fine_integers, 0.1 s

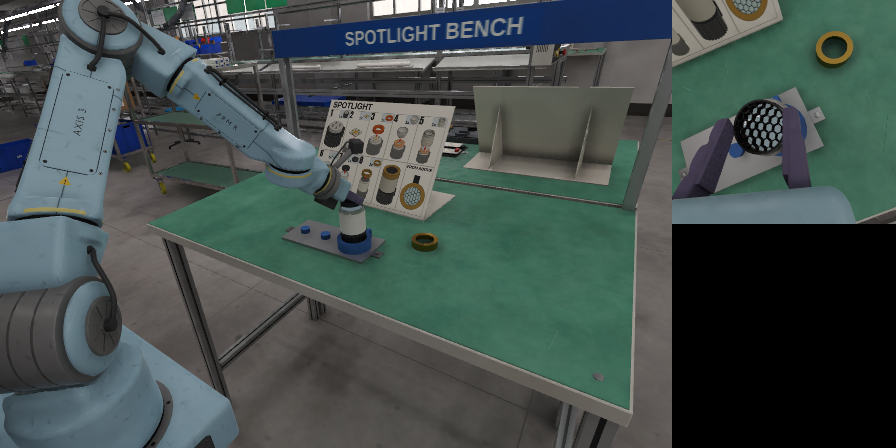R 609 -54 136, 74 -21 -64, -27 -96 0, 46. Base. Camera 1 -463 457, 70 54 -46, 58 -81 -8
60937,-5378,13577,27133,-3713,12815,4620,0,0,0

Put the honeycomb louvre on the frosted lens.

61055,-5394,13305,27133,-3716,12816,4023,1,4,0
